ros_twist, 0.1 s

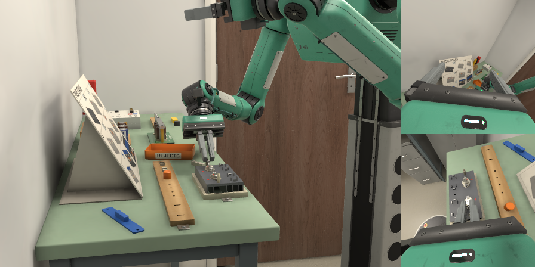R 505 2 70, 21 71 -67, 96 -28 -1, 8. L 611 223 432, 34 -94 -7, -92 -35 18, 110. Base. Camera 1066 1077 388, -44 -87 -21, -89 45 -1

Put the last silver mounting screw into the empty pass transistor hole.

right_twist: {linear: {x: 0.003, y: 0.000, z: -0.014}, angular: {x: 0.00, y: 0.00, z: 0.00}}
right_gripper: {position: 0.008}
left_twist: {linear: {x: 0.000, y: 0.000, z: 0.000}, angular: {x: 0.00, y: 0.00, z: 0.00}}
left_gripper: {position: 0.110}
cmd_vel: {linear: {x: 0.000, y: 0.000}, angular: {z: 0.00}}
